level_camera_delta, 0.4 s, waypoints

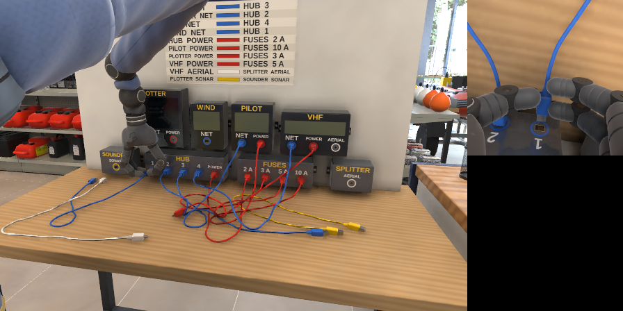R -289 372 1055, 6 99 9, -99 5 14, 7, tips 0 -17 158, 15 11 159, -15 14 160. Base. Camera 413, 0 28 96, 100 0 0

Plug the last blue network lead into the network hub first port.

R504502520500500500493t500522484i500483489m500479488 B500500500
